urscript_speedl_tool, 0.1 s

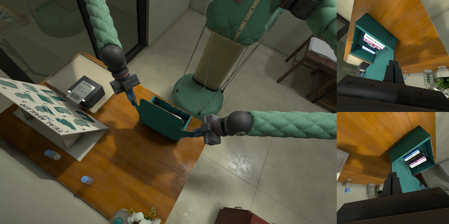R -73 669 379, 38 79 -49, 84 -7 54, 2. L 182 668 238, -61 79 5, 0 7 -100, 2. Base. Camera 1565, 11 89 45, 99 -12 0

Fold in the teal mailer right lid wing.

speedl(in_tool([0.008, 0.061, 0.002, 0.70, -0.12, 0.61]), a=5) # right
rq_move(255) # right
speedl(in_tool([0.013, -0.055, 0.002, -0.74, -0.17, -0.61]), a=5) # left
rq_move(255) # left
set_base([0.000, 0.000, 0.00])
